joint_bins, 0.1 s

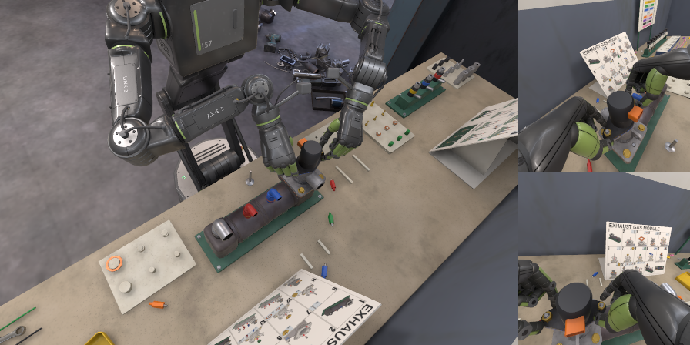R joints 71 28 -72 113 34 -94 113, 523 -41 213, 22 38 -90, 86 -51 0, 12, tips 14 27 125, 15 64 126, 6 43 74, -10 40 66, -22 39 60. L joints 81 42 -81 96 88 -50 31, 524 60 211, -21 -38 -90, -88 48 0, 11, tips 15 -30 124, 14 -68 126, 7 -43 74, -10 -40 66, -21 -39 60. Torso joints 443. Base. Camera 769 -378 821, -40 35 -85, 58 81 6

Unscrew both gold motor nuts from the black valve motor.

128 128 128 128 128 128 128 0 129 128 127 129 127 128 128 128 128 128 128 128 128 128 128 128 128 128 128 128 128 128 2 128 128 128 128 130 128 128 128 128 128 128 128 128 128 128 128 128 128 128
